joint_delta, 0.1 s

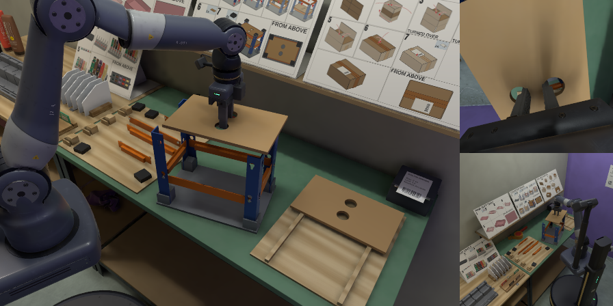R joints 5 32 70 0 78 -129, 549 -39 293, -1 0 -100, 82 57 0, 24. Torso joints 541. Base. Camera 120 -721 817, 43 66 -62, 85 -53 2

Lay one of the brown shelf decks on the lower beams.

R470489519500494512477 B500500500
